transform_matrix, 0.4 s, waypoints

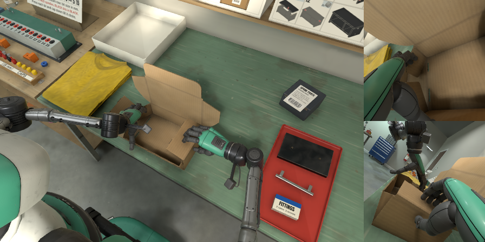R 484 -103 81, 1 67 -75, 0 75 67, 37, tips 15 27 124, 21 78 126, 4 79 126, -12 79 122, -26 75 110. L 453 112 56, 0 0 -100, -94 -35 0, 96, tips 15 37 106, 21 -130 107, 4 -130 108, -12 -131 104, -30 -124 85. Base. Camera 141 -317 838, 45 33 -83, 51 -86 -6
right matrix: -1.000 0.004 0.007 0.484 0.008 0.746 0.666 -0.103 -0.002 0.666 -0.746 0.081; gripper: 0.037; thumb: 0.015 0.027 0.124; index: 0.021 0.078 0.126; middle: 0.004 0.079 0.126; ring: -0.012 0.079 0.122; little: -0.026 0.075 0.110
left matrix: 0.348 -0.937 0.004 0.453 -0.937 -0.348 0.000 0.112 0.001 -0.004 -1.000 0.056; gripper: 0.096; thumb: 0.015 0.037 0.106; index: 0.021 -0.130 0.107; middle: 0.004 -0.130 0.108; ring: -0.012 -0.131 0.104; little: -0.030 -0.124 0.085
base: 0.000 0.000 0.000

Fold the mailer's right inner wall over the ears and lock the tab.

right matrix: -1.000 0.016 0.011 0.486 0.019 0.771 0.637 -0.095 0.002 0.637 -0.771 0.079; gripper: 0.035; thumb: 0.015 0.027 0.123; middle: 0.004 0.077 0.126; ring: -0.013 0.078 0.122; little: -0.027 0.075 0.110
left matrix: 0.346 -0.938 -0.004 0.457 -0.938 -0.346 -0.004 0.113 0.002 0.005 -1.000 0.057; thumb: 0.015 0.022 0.115; index: 0.021 -0.122 0.112; middle: 0.004 -0.125 0.110; ring: -0.013 -0.125 0.109; little: -0.029 -0.121 0.089
